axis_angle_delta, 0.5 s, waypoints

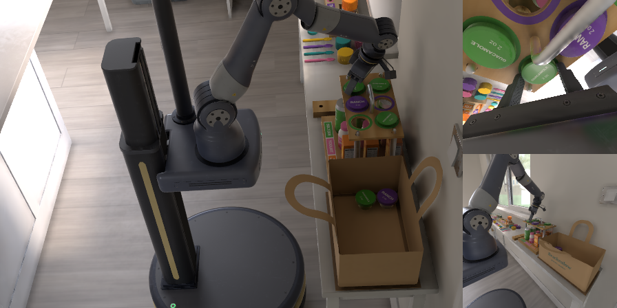R 468 139 211, -29 20 -94, -57 -82 0, 59. Base. Camera 257 -1338 1468, -9 69 -72, 99 2 -11

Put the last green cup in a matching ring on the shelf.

position: 0.0 -0.5 2.5; rotation: -0.46 -0.50 -0.74 0.7; gripper: 6.4
